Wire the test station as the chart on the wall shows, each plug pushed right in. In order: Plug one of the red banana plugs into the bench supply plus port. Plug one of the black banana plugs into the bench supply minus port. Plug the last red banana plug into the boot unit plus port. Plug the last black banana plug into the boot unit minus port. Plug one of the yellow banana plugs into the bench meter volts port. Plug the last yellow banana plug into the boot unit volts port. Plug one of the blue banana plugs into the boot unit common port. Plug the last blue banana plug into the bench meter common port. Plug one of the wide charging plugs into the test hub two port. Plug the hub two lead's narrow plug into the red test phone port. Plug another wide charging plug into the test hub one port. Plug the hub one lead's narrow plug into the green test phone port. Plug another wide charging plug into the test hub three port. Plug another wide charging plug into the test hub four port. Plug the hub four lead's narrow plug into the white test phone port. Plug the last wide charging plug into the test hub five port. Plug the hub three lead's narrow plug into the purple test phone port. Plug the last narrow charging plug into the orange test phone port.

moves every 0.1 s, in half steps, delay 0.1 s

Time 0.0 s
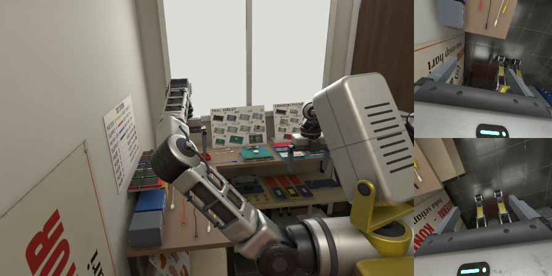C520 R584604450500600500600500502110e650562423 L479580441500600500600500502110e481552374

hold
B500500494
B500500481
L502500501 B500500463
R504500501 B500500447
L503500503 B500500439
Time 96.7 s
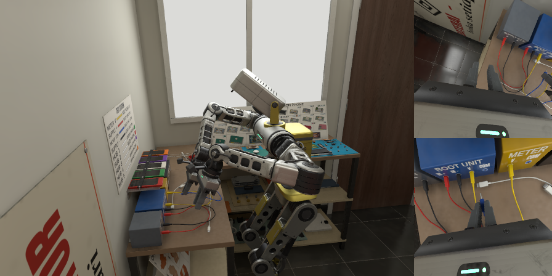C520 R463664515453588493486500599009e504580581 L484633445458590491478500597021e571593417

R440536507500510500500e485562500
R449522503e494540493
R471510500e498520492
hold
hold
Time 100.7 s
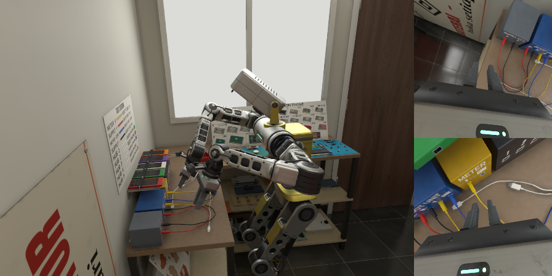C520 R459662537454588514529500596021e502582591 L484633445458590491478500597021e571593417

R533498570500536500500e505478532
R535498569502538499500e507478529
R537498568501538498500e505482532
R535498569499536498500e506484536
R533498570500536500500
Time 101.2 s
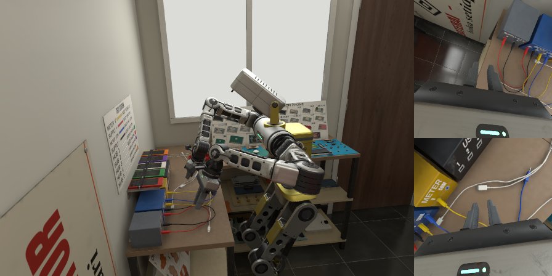C520 R468661555461588528559500581021e503577600 L484633445458590491478500597021e571593417

R534496567500536500500
R535496569502536499500
R535498569502536499500
R533516563500534500500
R528538554499530498500e492534538
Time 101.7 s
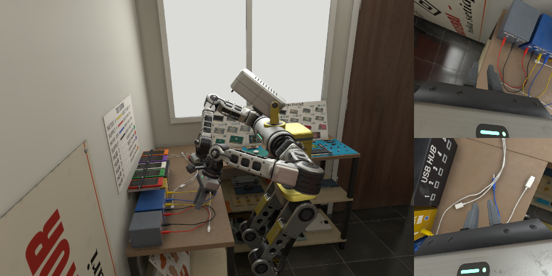C520 R477661574472588539582501557021e505574611 L484633445458590491478500597021e571593417

R519550536501520498500e484554532
R508550514e483560520
R501534502
R500514500501500502500
hold
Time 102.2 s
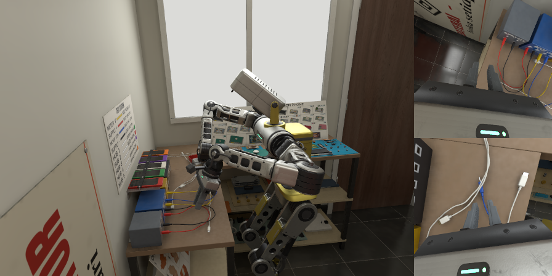C520 R481672580478588542588500547021e502585617 L484633445458590491478500597021e571593417

R500498500500500500500
hold
R500500500500500500495
R500512500500494500500e497514505
R499526502500486500500e495536518
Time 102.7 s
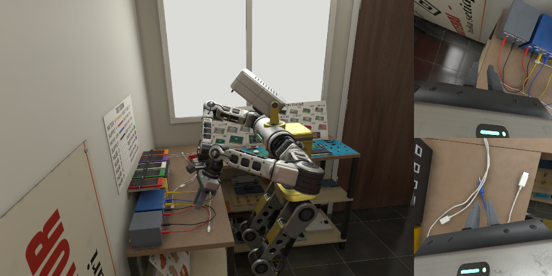C520 R481672580477588542588500547016e502585617 L484633445458590491478500597021e571593417

R499536502499488498500
R500540500500494500500e493538506
R500528500e496526499
Re499512502
R500500500
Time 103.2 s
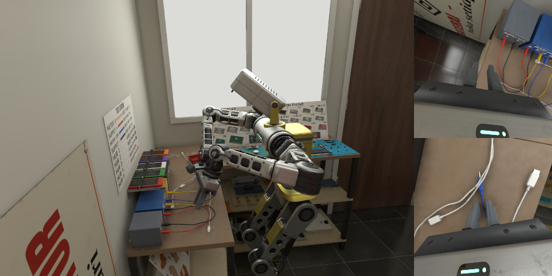C520 R480680580474588541585500553016e500593619 L484633445458590491478500597021e571593417

R500500500500500500484
hold
R502500499
R509500489
R519500478
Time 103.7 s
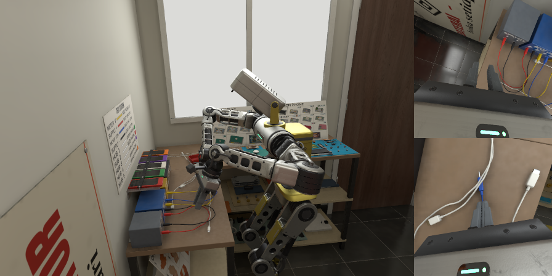C520 R481680580474588541585500553000e500594619 L484633445458590491478500597021e571593417

R526500469
R530498466
R528498467
R525500470500500500515
R515500481
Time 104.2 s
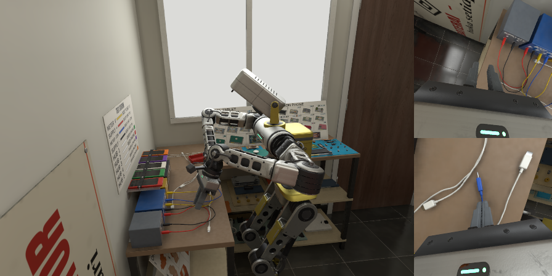C520 R488679572474588541585500553000e499595613 L484633445458590491478500597021e571593417

R507500494
hold
R500500500
R499486502
R496468507
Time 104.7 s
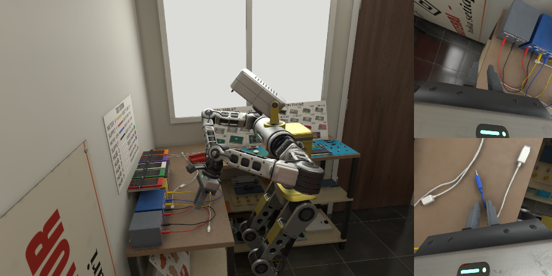C520 R489679570474588541585500553015e499595611 L484633445458590491478500597021e571593417

R486464525500502500503e510468526
R478474540500504500500
R476484547500506500500
R479488542500506500500
R487492527
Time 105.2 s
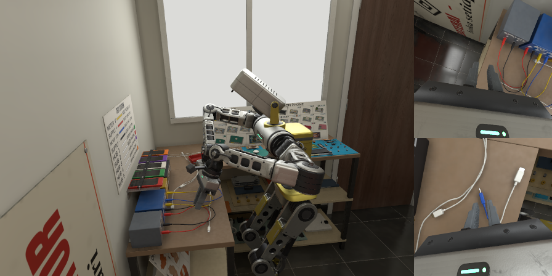C520 R485672579476588541587500550018e501590618 L484633445458590491478500597021e571593417

hold
R499500502
hold
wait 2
R495516504500496500500
R492534507500494500500
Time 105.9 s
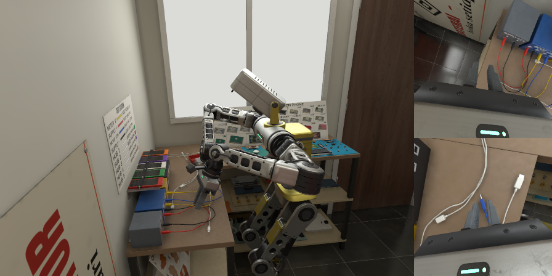C520 R483672581476588542587500549018e502589622 L484633445458590491478500597021e571593417

R493540506
R497534503500498500500
R500520500
hold
hold
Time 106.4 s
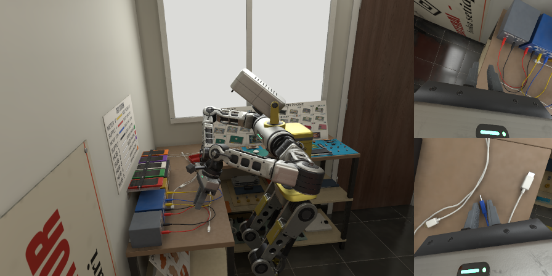C520 R482680582475588541585500552018e501594622 L484633445458590491478500597021e571593417

R500500500500500500482
hold
hold
hold
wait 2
R500474500
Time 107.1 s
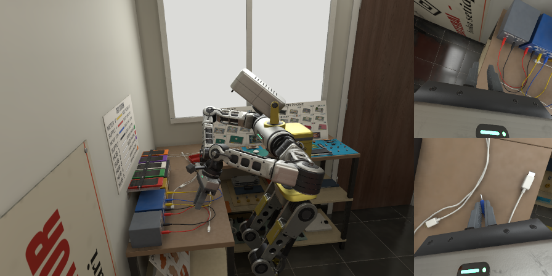C520 R482680582475588541585500552009e501594622 L484633445458590491478500597021e571593417

R499452496500496500500e508464506
R489446482500484500500
R480454468500474500500
R474472460500466500500
R471490457500464500500
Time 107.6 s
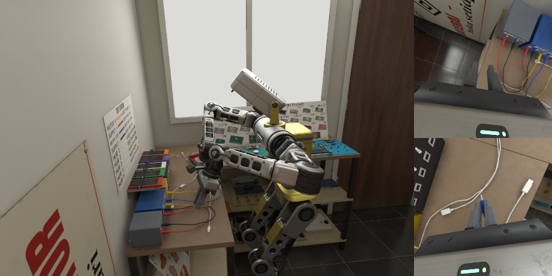C520 R479669578469588537577500563009e502588622 L484633445458590491478500597021e571593417

R470500455500462500500
R472502454500462500500
R472500454500462500500
R472500454498462501500e497496484
R472500454498462501500
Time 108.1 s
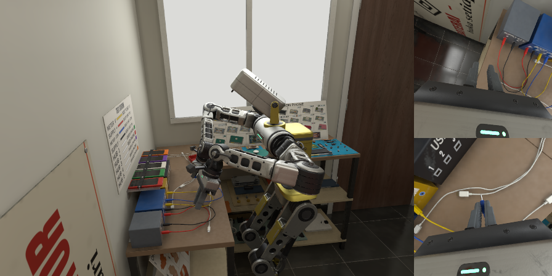C520 R472668566459588525551500586009e501588617 L484633445458590491478500597021e571593417

R472500454500462500500
R472500454500462500500
R472500454500462500500
R472500454498462501500
R468502455498462501500
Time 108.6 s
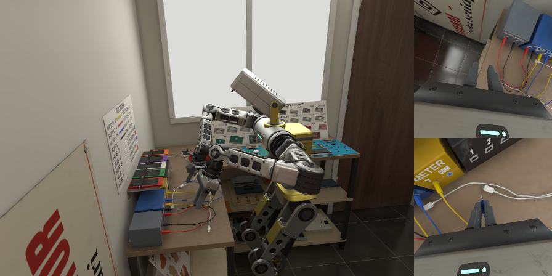C520 R464668553453588509518500598009e500588613 L484633445458590491478500597021e571593417

R454506457500466500500e496510485
R441510461500470500500e494516479
R439512476500482500500e494518481
R447512490498492501500e495516483
R470508496e497510490
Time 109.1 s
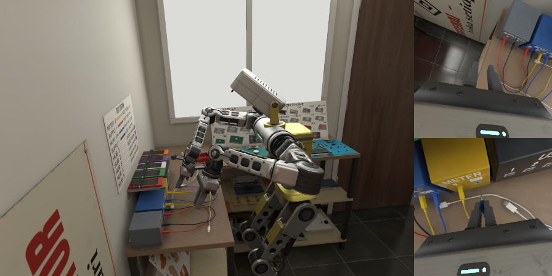C520 R451671544452588497493500600009e499592608 L484633445458590491478500597021e571593417

R489502499
hold
hold
R494502500
R487502500502500499500
R487500500
